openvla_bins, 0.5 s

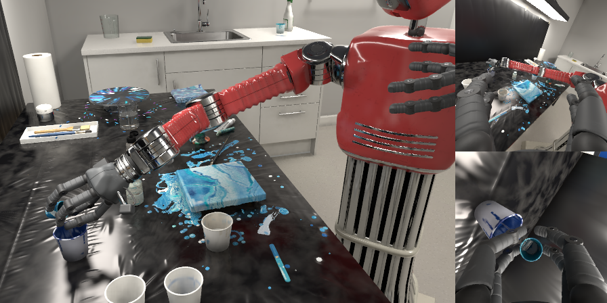R -336 132 778, -81 59 -5, -23 -39 -89, 11, tips 18 -14 145, 18 13 144, -18 22 146, -18 -22 146. L 297 -125 628, -82 -9 57, 51 -58 63, 126, tips 18 74 147, 18 -74 147, -18 -74 147, -18 74 147. Camera 560, 0 -90 -43

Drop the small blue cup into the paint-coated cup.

131 117 122 132 89 186 18 128 128 128 128 128 128 128 127 128 128 129 128 128 128 128 128 128 128 255 128 128 128 128 128 128 128 128 128 128 128 128
